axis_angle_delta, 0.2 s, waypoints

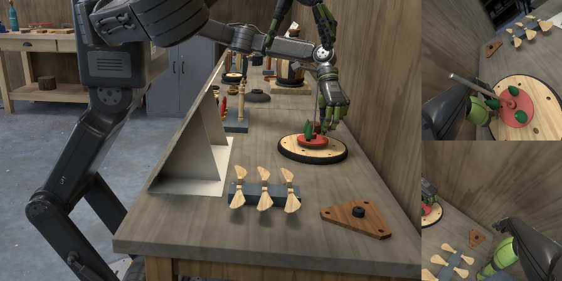R 448 -204 375, 0 0 -100, 100 0 0, 96, tips 15 -12 123, 21 106 124, 4 106 125, -13 107 122, -28 104 102. L 594 129 88, -2 0 -100, -26 97 1, 19, tips 15 -27 125, 24 -61 126, 7 -62 125, -10 -41 60, -22 -40 55. Base. Camera 362 -1007 464, -11 93 -36, 99 12 1

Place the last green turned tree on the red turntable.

right rotation: -0.91 -0.41 -0.02 0.1
left position: 0.0 0.0 -0.5; rotation: 0.34 0.94 0.07 0.6; gripper: 0.4; thumb: 0.1 -0.6 -0.1; index: -0.1 0.5 -0.2; middle: 0.0 0.1 0.0; ring: 0.0 0.0 0.0; little: 0.0 0.0 0.0
base: 0.0 0.0 0.0
